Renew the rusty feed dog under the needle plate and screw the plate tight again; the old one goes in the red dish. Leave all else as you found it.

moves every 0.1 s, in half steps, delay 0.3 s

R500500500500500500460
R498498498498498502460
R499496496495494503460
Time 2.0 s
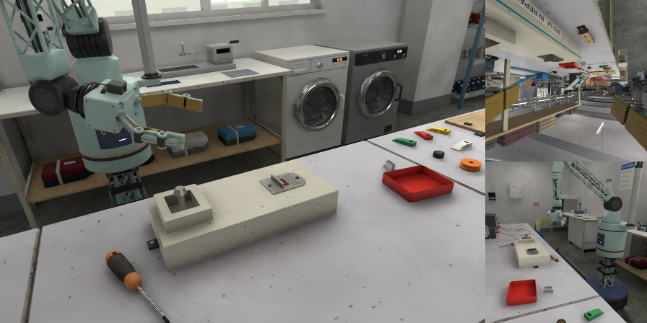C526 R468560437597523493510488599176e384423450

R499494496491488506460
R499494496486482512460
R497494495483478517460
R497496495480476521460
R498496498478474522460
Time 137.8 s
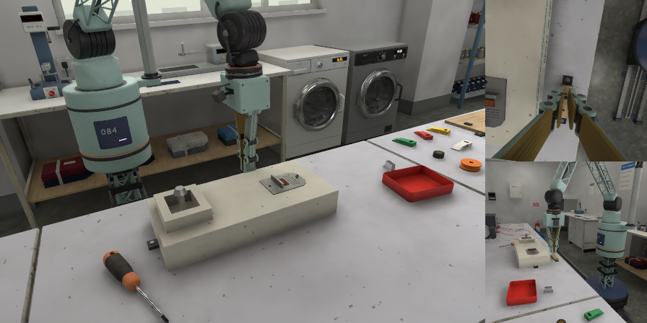C526 R499596449500600500457500590008e447415494

R500510500
R500506500
hold
hold
R500500500500500500510
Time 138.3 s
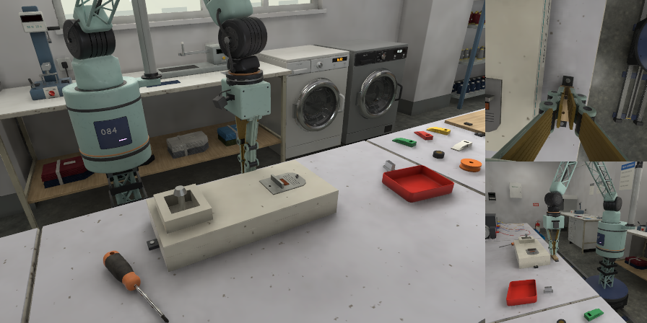C526 R499600449500600500457500590008e449418493

R500500500500500500505
hold
hold
hold
hold
hold
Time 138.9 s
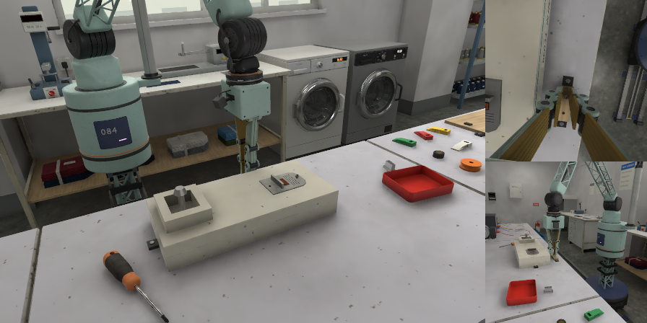C526 R499600449500600500457500590013e449418493

hold
hold
R500488500500500500505
R500474500
R506452501
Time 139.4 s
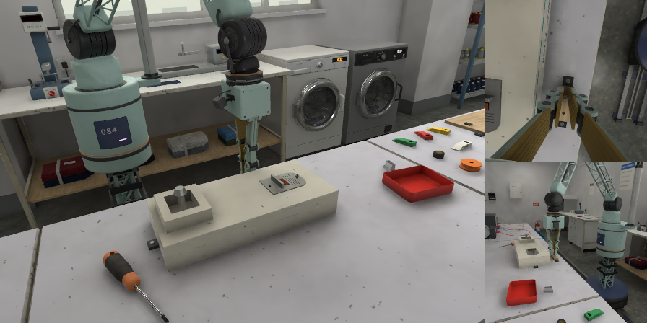C526 R499600449500600500457500590013e449418493

R517438497498498498500
R535426486
R554426471500498500500
R570442449
R575460432
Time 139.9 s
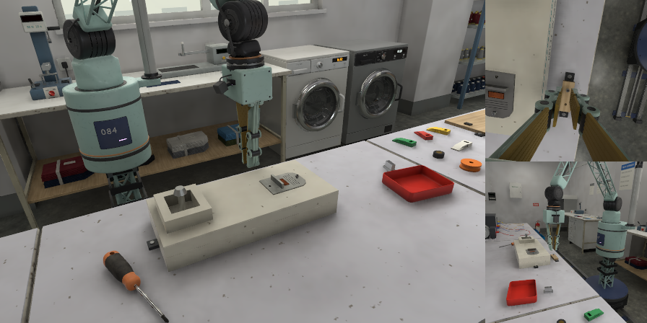C526 R502588449501600499456502590018e446412496

R573480420
R570496417500502500500
R560512425
R547526441498502498500
R526532466
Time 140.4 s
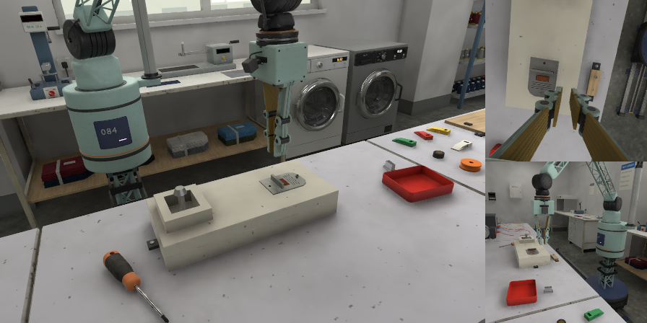C526 R519576433500600500456500590018e449417494

R511528486
R503518496
hold
hold
R500500500500500500500
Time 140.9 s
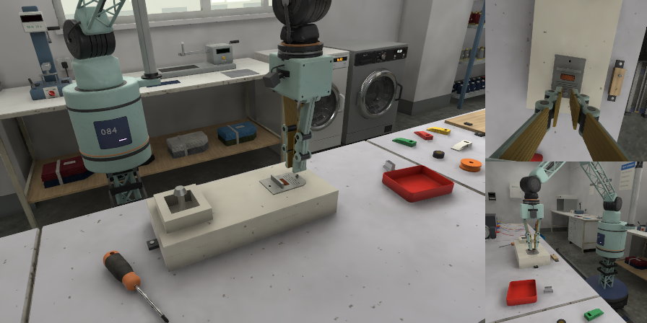C526 R528582422499600501457499590018e455430486

hold
hold
R500510500
R500520500
R502526500
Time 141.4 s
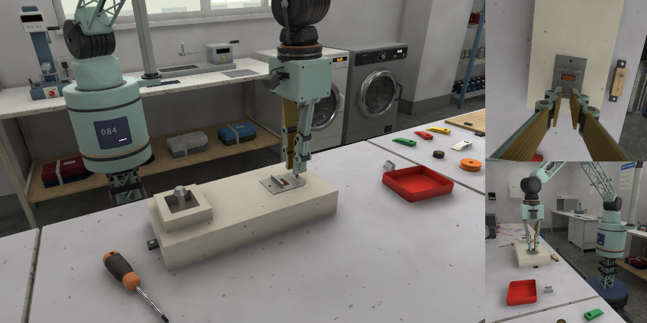C526 R528582422500600500457500590018e455430486

R502520500
R500512500
hold
hold
R500500500500500500482
